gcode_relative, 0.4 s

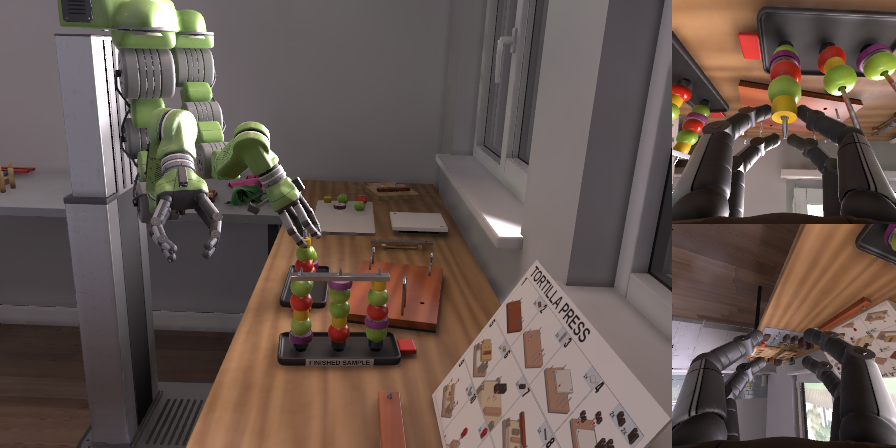R 274 -610 247, 26 -64 -72, 93 38 0, 44, tips 18 -30 147, 18 30 147, -18 30 146, -18 -30 147. L 463 -274 165, 53 -1 -85, 1 100 0, 24, tips 19 20 147, 18 -20 146, -18 -11 144, -18 12 144. Base. Camera 537 -1549 585, -1 96 -29, 100 2 2

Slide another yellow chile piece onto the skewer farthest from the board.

T1 G91 G1 X0.0 Y0.0 Z0.0 A0.0 B0.0 C0.0 S44.3
T2 G91 G1 X0.0 Y0.0 Z0.0 A0.0 B0.0 C0.0 S9.6
